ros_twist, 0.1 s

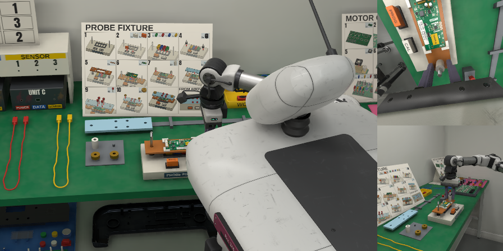R 682 -64 78, 0 0 -100, 97 -25 0, 32. Camera -642 568 1205, 74 -32 -60, -37 -93 3

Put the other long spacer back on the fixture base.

twist: {linear: {x: 0.000, y: 0.000, z: 0.039}, angular: {x: 0.00, y: 0.00, z: 0.00}}
gripper: {position: 0.032}
